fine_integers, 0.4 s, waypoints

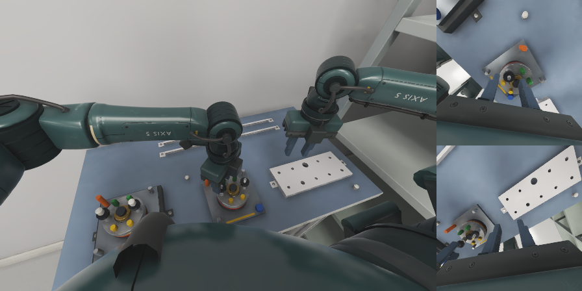R 326 -325 170, 0 0 -100, -36 -93 0, 35. L 329 -109 117, 0 0 -100, 66 -75 0, 41. Base. Camera 104 -25 530, 64 -21 -74, -32 -95 0
32636,-32499,16993,-30857,5663,45,3450,32922,-10897,11710,29402,10991,28,4116,0,0,0

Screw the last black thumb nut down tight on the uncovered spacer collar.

32644,-32492,16986,-30858,5664,49,3450,32870,-10759,9124,29002,12010,29,4116,-7,-8,0
